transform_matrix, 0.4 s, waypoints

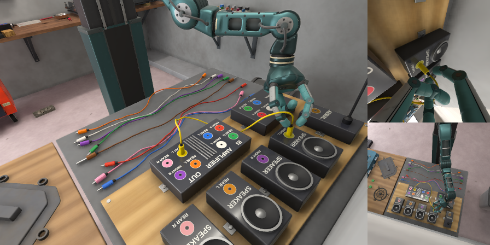R 632 92 90, 61 -51 -60, 46 -39 80, 27, tips 0 30 107, 16 9 153, -15 9 152. Base. Camera 791 -368 436, -63 48 -61, 65 76 -8
matrix: 0.642 0.460 0.613 0.632 0.766 -0.386 -0.514 0.092 0.000 0.800 -0.600 0.090; gripper: 0.027; thumb: 0.000 0.030 0.107; index: 0.016 0.009 0.153; middle: -0.015 0.009 0.152
base: 0.000 0.000 0.000

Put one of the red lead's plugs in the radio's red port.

matrix: 0.693 0.511 0.508 0.586 0.698 -0.652 -0.296 0.169 0.180 0.560 -0.809 0.191; gripper: 0.026
